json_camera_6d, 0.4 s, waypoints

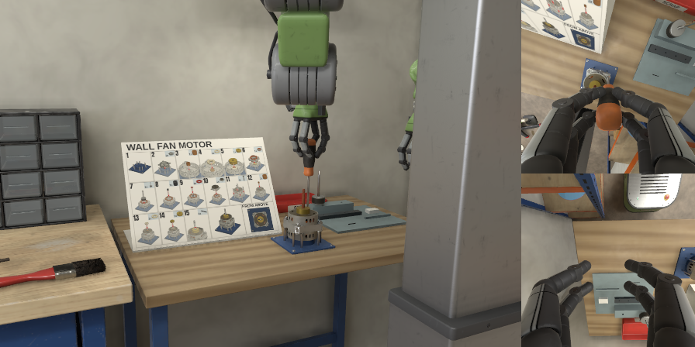R 446 -22 1299, -1 98 18, -91 7 -41, 48, tips 19 -32 146, 18 32 147, -18 32 147, -18 -32 147. L 132 -57 1262, -1 98 18, 78 -10 62, 8, tips 19 13 146, 18 -11 146, -18 -11 146, -18 12 146. Base. Camera 423, 1 -98 -19
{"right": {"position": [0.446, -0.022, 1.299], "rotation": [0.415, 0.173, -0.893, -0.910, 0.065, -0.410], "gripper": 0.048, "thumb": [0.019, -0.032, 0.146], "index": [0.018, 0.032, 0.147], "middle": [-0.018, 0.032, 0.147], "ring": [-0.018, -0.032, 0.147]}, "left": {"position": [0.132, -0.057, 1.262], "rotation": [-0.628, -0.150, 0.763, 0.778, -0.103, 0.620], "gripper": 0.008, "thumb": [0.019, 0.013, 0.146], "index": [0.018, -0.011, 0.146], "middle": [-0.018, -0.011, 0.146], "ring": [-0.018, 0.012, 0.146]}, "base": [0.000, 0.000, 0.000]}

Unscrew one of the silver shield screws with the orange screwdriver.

{"right": {"position": [0.446, -0.022, 1.299], "rotation": [0.415, 0.174, -0.893, -0.910, 0.065, -0.410], "gripper": 0.048, "thumb": [0.019, -0.032, 0.146], "index": [0.018, 0.032, 0.147], "middle": [-0.018, 0.031, 0.147], "ring": [-0.018, -0.032, 0.147]}, "left": {"position": [0.132, -0.048, 1.263], "rotation": [-0.319, -0.182, 0.930, 0.948, -0.050, 0.315], "gripper": 0.000, "thumb": [0.018, 0.004, 0.142], "index": [0.020, 0.007, 0.138], "middle": [-0.016, 0.006, 0.138], "ring": [-0.016, -0.009, 0.136]}, "base": [0.000, 0.000, 0.000]}
